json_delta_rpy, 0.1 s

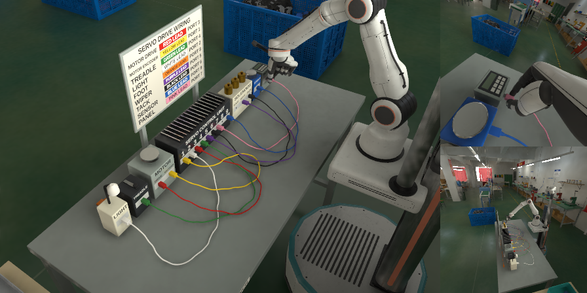R 626 -252 74, 26 -1 -97, -4 -100 0, 0, tips 21 52 176, 23 83 178, 10 64 89, -15 61 79, -31 59 72. Base. Camera -27 1218 1095, 40 -62 -67, -85 -53 -1

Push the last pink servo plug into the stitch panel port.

{"arm": {"position": {"x": 0.5, "y": 0.1, "z": 0.0}, "rotation": {"roll": 0.1, "pitch": -0.2, "yaw": -0.4}}}
